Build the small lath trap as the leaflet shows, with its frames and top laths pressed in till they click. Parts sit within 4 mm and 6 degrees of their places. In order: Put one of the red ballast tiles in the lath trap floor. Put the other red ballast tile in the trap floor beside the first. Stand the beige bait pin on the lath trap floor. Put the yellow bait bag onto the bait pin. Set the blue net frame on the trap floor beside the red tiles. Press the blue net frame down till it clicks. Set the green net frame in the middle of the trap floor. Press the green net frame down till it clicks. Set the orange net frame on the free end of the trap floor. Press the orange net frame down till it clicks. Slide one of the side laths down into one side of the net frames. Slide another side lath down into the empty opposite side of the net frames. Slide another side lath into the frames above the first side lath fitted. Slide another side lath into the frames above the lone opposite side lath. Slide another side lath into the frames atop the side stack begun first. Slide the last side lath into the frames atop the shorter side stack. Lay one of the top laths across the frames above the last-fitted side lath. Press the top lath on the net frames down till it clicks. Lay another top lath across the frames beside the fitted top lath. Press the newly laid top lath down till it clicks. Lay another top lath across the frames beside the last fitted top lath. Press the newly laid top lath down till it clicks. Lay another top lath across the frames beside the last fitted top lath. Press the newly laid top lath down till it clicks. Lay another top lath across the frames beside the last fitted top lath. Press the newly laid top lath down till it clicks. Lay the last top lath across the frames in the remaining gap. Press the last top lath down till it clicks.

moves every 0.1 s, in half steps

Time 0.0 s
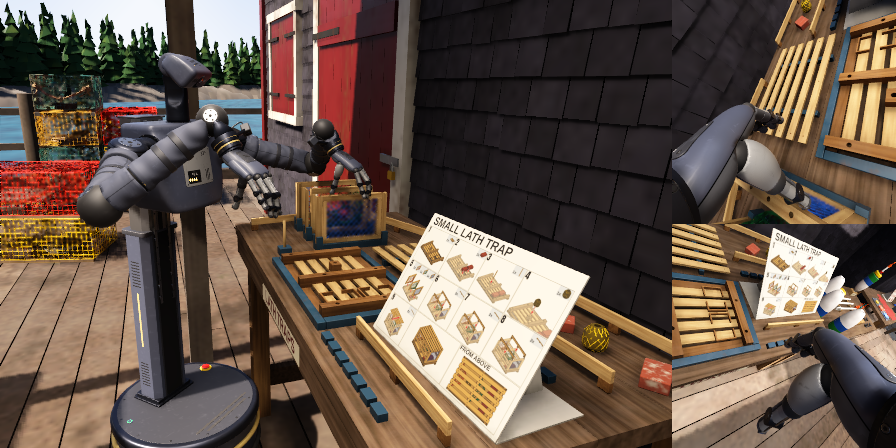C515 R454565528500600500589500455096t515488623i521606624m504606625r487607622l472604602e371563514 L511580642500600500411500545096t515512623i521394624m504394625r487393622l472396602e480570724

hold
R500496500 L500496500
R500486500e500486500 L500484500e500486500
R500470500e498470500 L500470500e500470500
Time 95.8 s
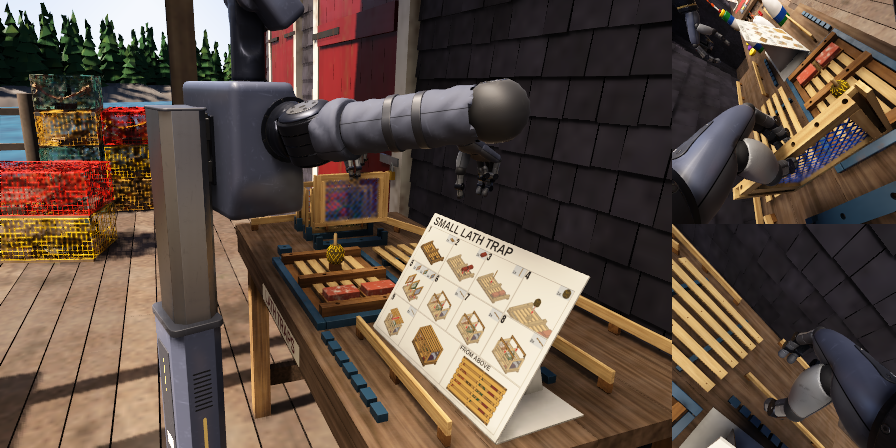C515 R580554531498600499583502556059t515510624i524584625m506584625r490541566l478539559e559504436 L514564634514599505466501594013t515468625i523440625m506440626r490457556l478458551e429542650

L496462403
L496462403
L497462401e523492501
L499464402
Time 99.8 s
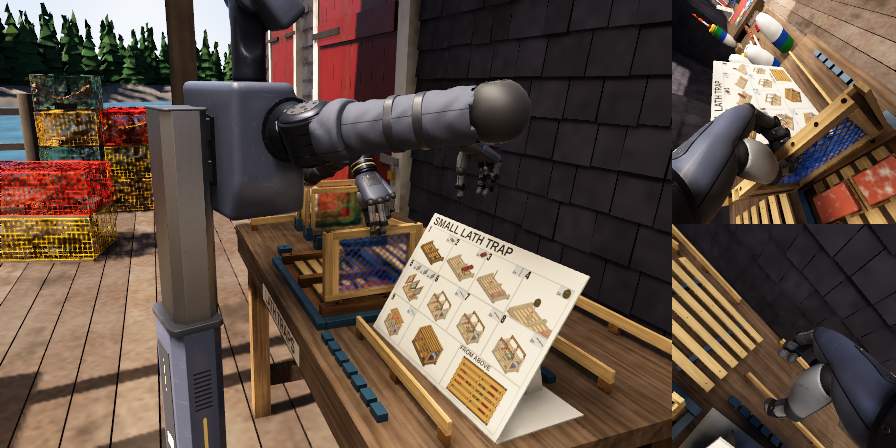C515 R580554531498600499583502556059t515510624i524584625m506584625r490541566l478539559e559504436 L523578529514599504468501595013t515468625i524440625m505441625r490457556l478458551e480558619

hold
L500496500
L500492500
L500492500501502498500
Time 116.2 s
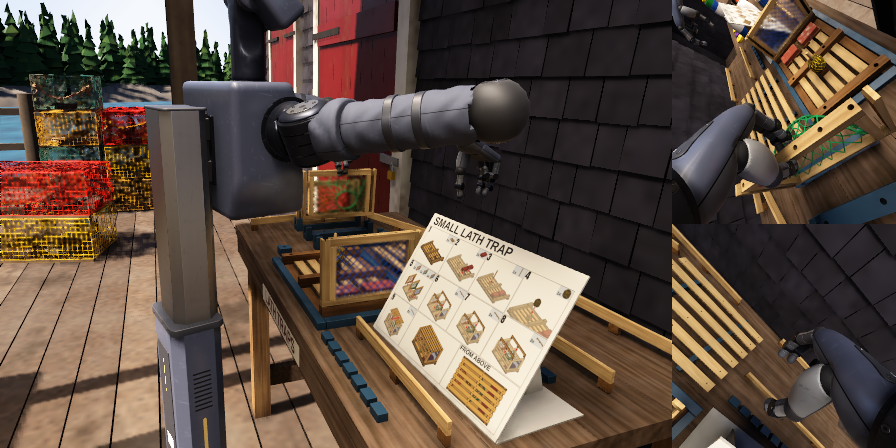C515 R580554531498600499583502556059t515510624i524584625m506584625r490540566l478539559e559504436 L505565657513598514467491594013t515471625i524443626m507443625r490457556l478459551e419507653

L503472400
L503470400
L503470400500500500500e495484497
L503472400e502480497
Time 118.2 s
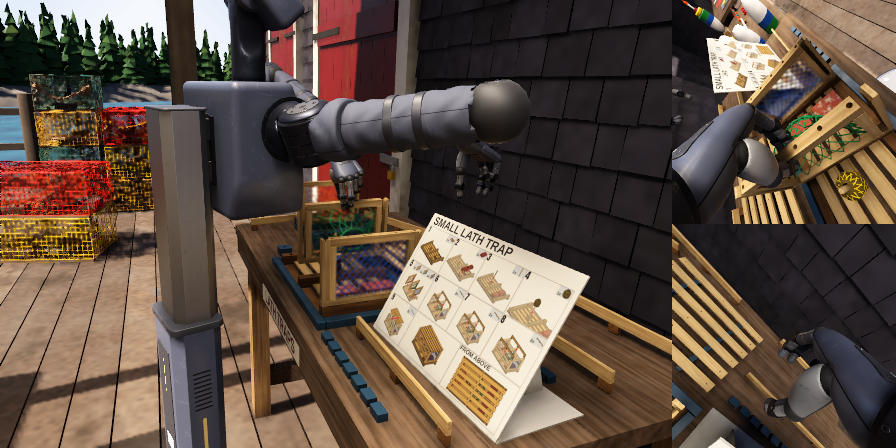C515 R580554531498600499583502556059t515510624i524584625m506584625r490540566l478539559e559504436 L507573573513598514467491594013t515471625i524443626m507443625r490457556l478459551e449492646

L498508499
L500504500
L500506500
L500506500
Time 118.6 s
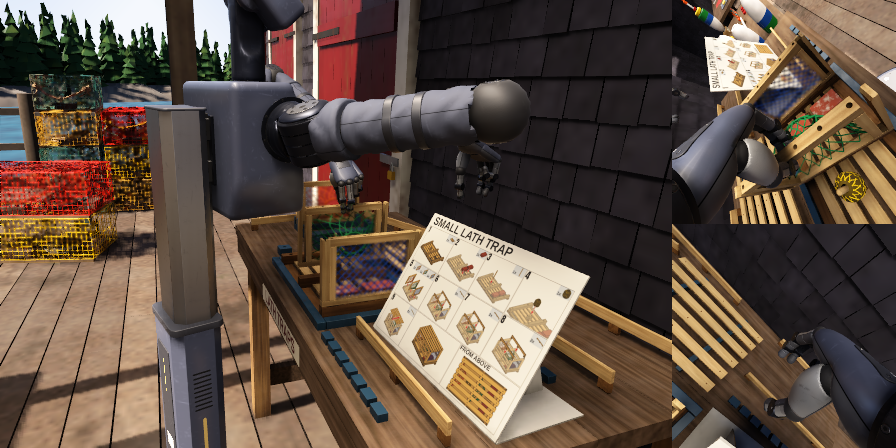C515 R580554531498600499583502556059t515510624i524584625m506584625r490541566l478539559e559504436 L507575573513598514467491594013t515471625i524443626m507443625r490457556l478459551e449493646

L500504500
L500502500
hold
hold
hold
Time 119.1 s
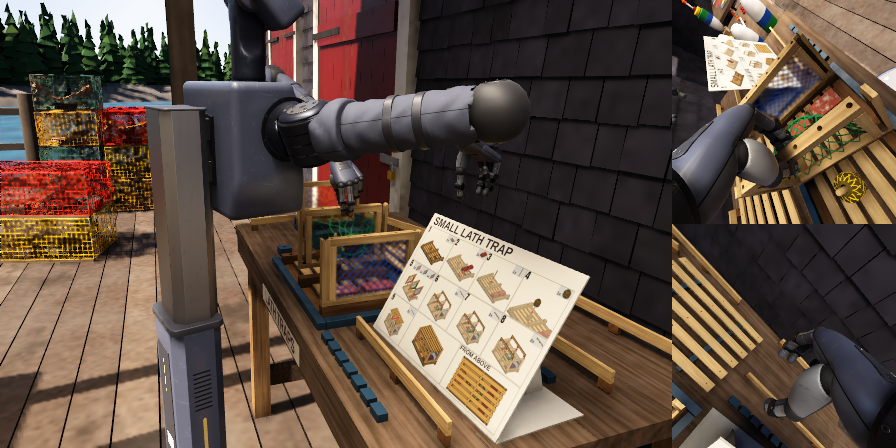C515 R580554531498600499583502556059t515510624i524584625m506584625r490540566l478539559e559504436 L507576573513598514467491594013t515471625i524443626m507443625r490457556l478459551e450494646

L498500499498498499500
hold
L498502499496500499500
hold
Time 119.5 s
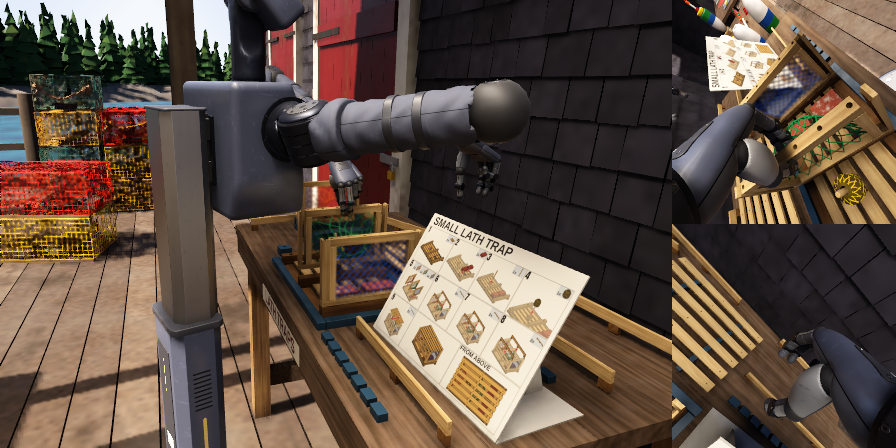C515 R580554531498600499583502556059t515510624i524584625m506584625r490540566l478539559e559504436 L507576572514598512466493594013t515471625i524443626m507443625r490457556l478459551e449495647

L500502500496500499500
hold
L499500502497500501500i498511496m498511494
hold
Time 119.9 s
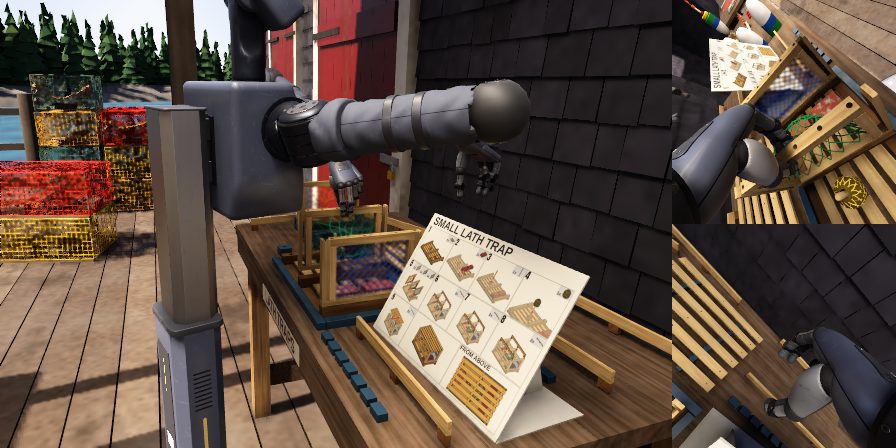C515 R580554531498600499583502556059t515510624i524584625m506584625r490541566l478539559e559504436 L507577572514599510466496594013t515471625i524443626m507443625r490457556l478459551e448496648

hold
hold
Lm500509495
L499500497500502500500
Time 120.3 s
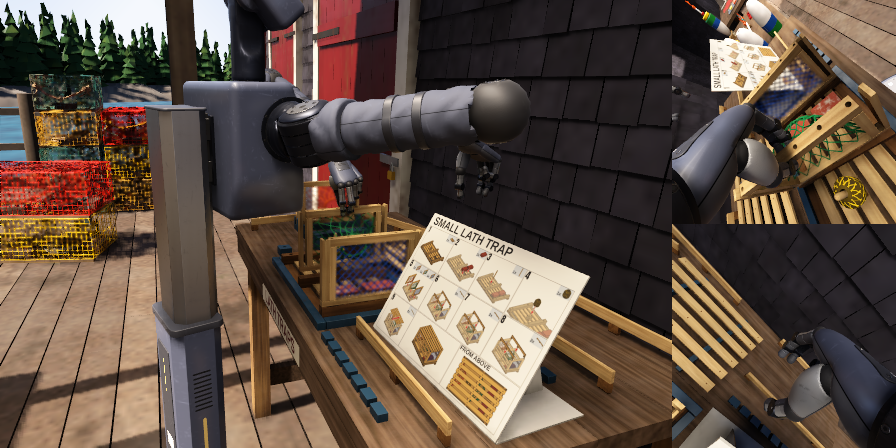C515 R580554531498600499583502556059t515510624i524584625m506584625r490541566l478539559e559504436 L507577573514599509466496594013t515471625i524443626m505443624r490457556l478459551e448496648

hold
L500498500500502500500
L500498500500504500500e501494498
hold
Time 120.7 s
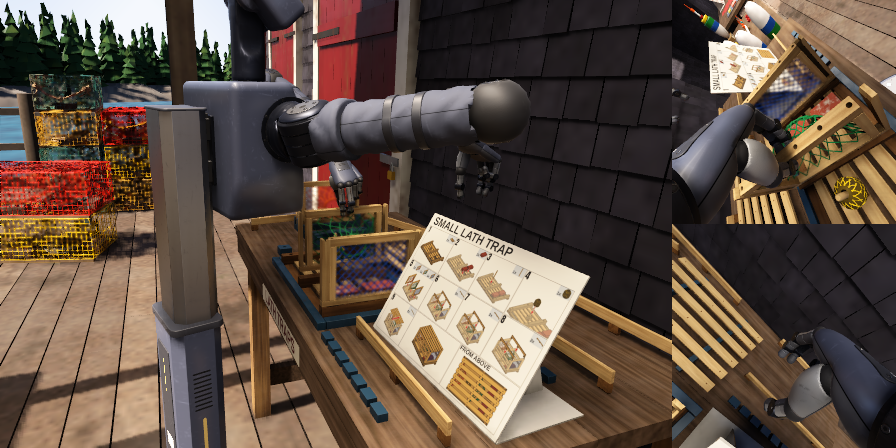C515 R580554531498600499583502556059t515510624i524584625m506584625r490541566l478539559e559504436 L507577572514599509468496595013t515471625i524443626m506443624r490457556l478459551e448496648

L500502500
L500506500
L500510500
L499510502
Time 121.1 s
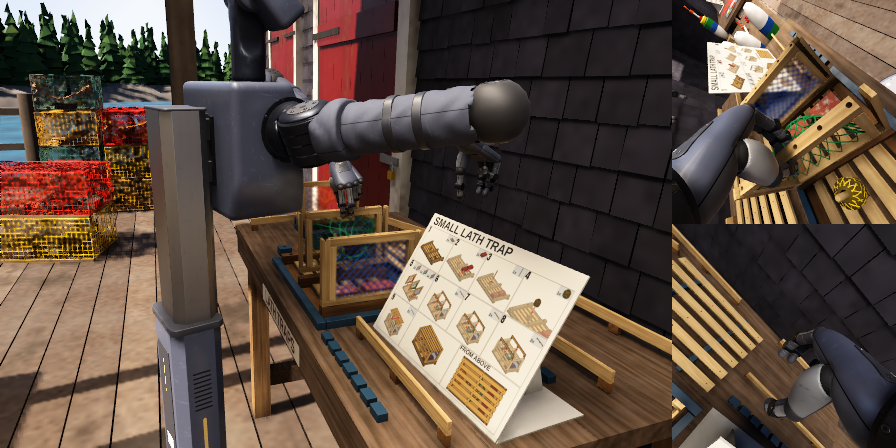C515 R580554531498600499583502556059t515510624i524584625m506584625r490540566l478539559e559504436 L507578572514599509469496595013t515471625i524443626m506443624r490457556l478459551e449496647

L497510501
L500508500
L500510500
L500510500
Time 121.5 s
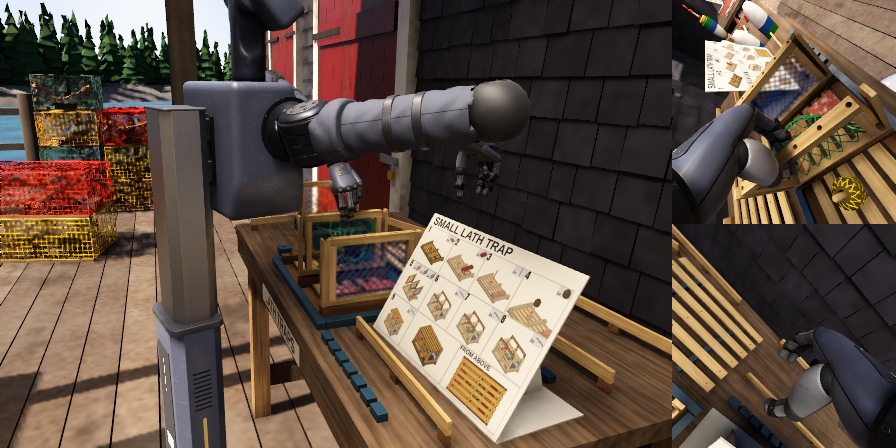C515 R580554531498600499583502556059t515510624i524584625m506584625r490540566l478539559e559504436 L507580572514599509469496595013t515471625i524443626m506443624r490457556l478459551e450498648

L498506499t501478493m500510495
L498502499
hold
hold
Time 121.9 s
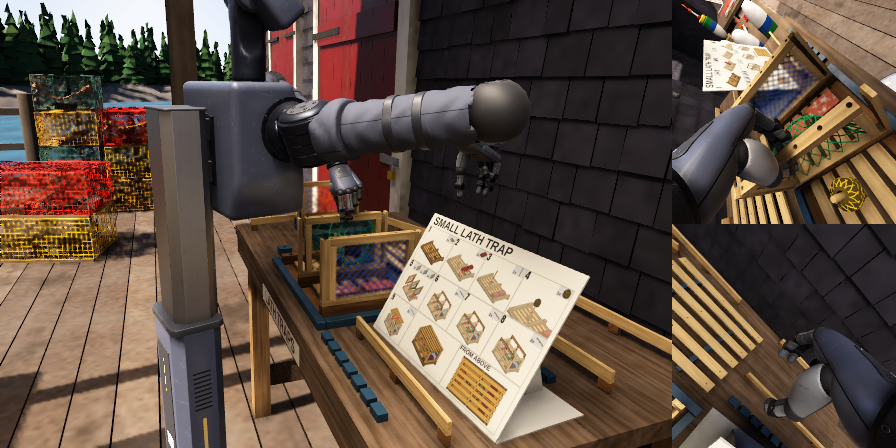C515 R580554531498600499583502556059t515510624i524584625m506584625r490541566l478539559e559504436 L507581572514599509469496595013t515471625i524443626m507443624r490457556l478459551e450498648

L500500500501504498500t501479493i499510496
L500500500500508500500t501485496i499507498m499507497
Lt500495499i499503499m500502499
L500500500500502500500t499501500i499499500m500499500
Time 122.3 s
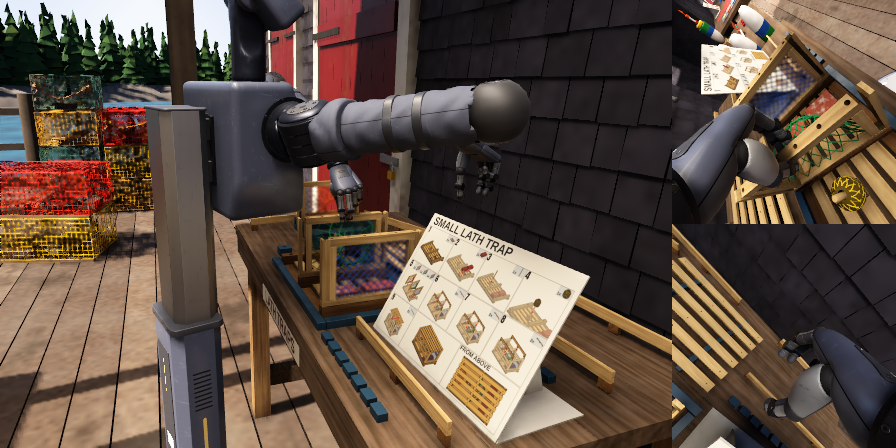C515 R580554531498600499583502556059t515510624i524584625m506584625r490541566l478539559e559504436 L507581572514599509472496596014t516472625i524442626m507443624r490457556l478459551e450499648

Lt499502500i499498500m500498500
Lt500503500i500497500m500497500
Lt500504500i500496500m500496500
Li500492499m500493500r500502504l500500503
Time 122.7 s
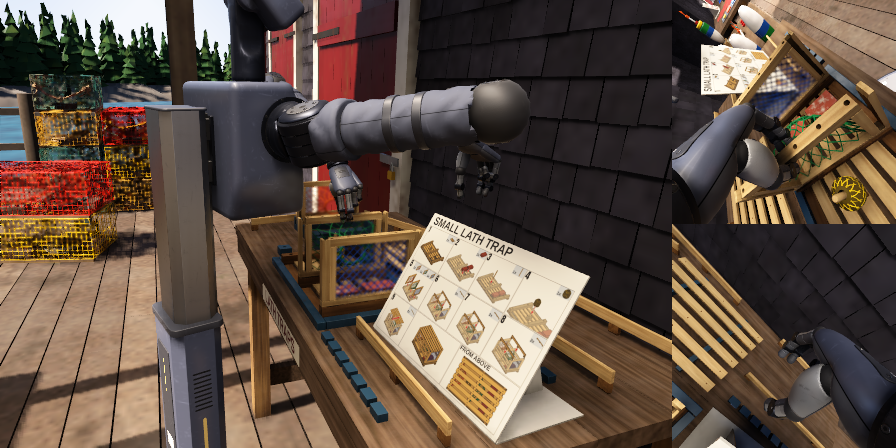C515 R580554531498600499583502556059t515510624i524584625m506584625r490540566l478539559e559504436 L507582572514599509472496596022t515476625i524438626m507439624r490457556l478459551e450499648

Lt500500499i500494499r500501504l500501503
Lt500498500m500496501r500502507l501502506
Lt500497500l500501503
L498498499r500500504
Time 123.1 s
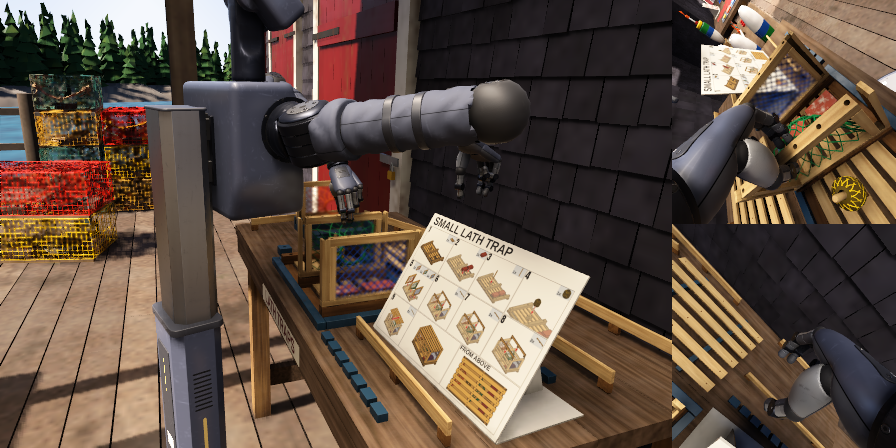C515 R580554531498600499583502556059t515510624i524584625m506584625r490540566l478539559e559504436 L507582572514599509472496596026t516474625i524433625m507434625r490460563l478460556e450499648

L500484500r500500502l500500502
L502468501t499494500i500504500m500504500r500500503l501501504
L505470503498500503500i500505500m500505500l501501503
L508478506495498507500t500494500i500505500m500505500r500500501
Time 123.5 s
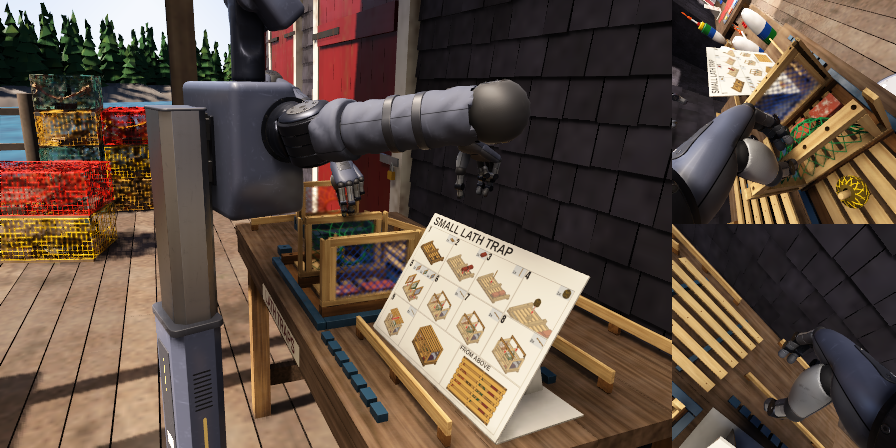C515 R580554531498600499583502556059t515510624i524584625m506584625r490541566l478539559e559504436 L507576573513599507472496596017t515469625i524437625m507437625r490460566l479461559e448498648

L517490511491496513500t500494500i500505500m500505500
L523500516490496518500t500494500i500505500m500505500e511518502
L521504515492496516500t500494500i500505500m500505500e516516498
L516502508493496510500t500494500i500506500m500506500e510512500
